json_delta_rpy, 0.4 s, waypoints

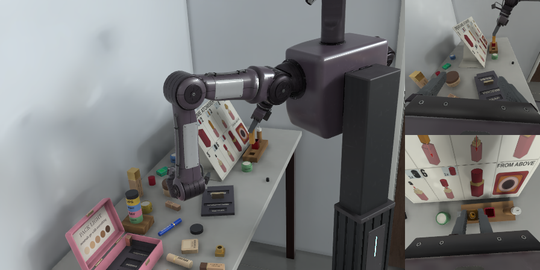R 562 -38 148, 36 27 -89, 60 -80 0, 23. L 284 423 215, 74 -60 -32, -67 -71 -22, 110. Base. Camera -933 1017 971, 80 -43 -42, -50 -86 -9

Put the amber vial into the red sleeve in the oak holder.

{"right": {"position": {"x": 29.2, "y": -38.4, "z": 0.3}, "rotation": {"roll": 0.0, "pitch": 0.1, "yaw": 0.0}, "grip": 0.00}, "left": {"position": {"x": 0.3, "y": -0.7, "z": 0.0}, "rotation": {"roll": 0.1, "pitch": 0.0, "yaw": 0.0}}, "base": {"forward": -0.1, "left": -0.1, "turn_left": 0.0}}
